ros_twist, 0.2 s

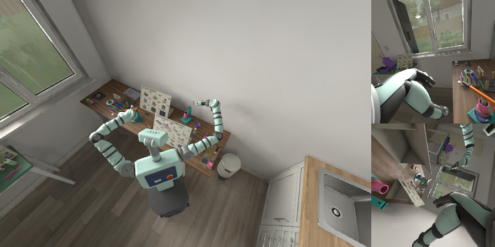R 525 -521 389, 88 -2 -47, 6 100 6, 81, tips 13 -10 103, 18 89 104, 3 90 105. L 601 179 382, 57 -6 -82, -26 -96 -11, 56, tips 13 -5 104, 17 -74 105, 4 -74 105. Base. Camera -331 -59 1370, 54 -21 -82, -34 -94 2

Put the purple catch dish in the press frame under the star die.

right_twist: {linear: {x: -0.072, y: -0.033, z: -0.213}, angular: {x: -0.18, y: 0.55, z: 0.18}}
right_gripper: {position: 0.081}
right_thumb: {thumb_x: 0.000, thumb_y: 0.000, thumb_z: 0.000}
right_index: {index_x: 0.000, index_y: 0.000, index_z: 0.000}
right_middle: {middle_x: 0.000, middle_y: 0.000, middle_z: 0.000}
left_twist: {linear: {x: 0.000, y: 0.000, z: 0.000}, angular: {x: 0.00, y: 0.00, z: 0.00}}
left_gripper: {position: 0.057}
left_thumb: {thumb_x: 0.000, thumb_y: 0.000, thumb_z: 0.000}
left_index: {index_x: 0.000, index_y: 0.000, index_z: 0.000}
left_middle: {middle_x: 0.000, middle_y: 0.000, middle_z: 0.000}
cmd_vel: {linear: {x: 0.000, y: 0.000}, angular: {z: 0.00}}
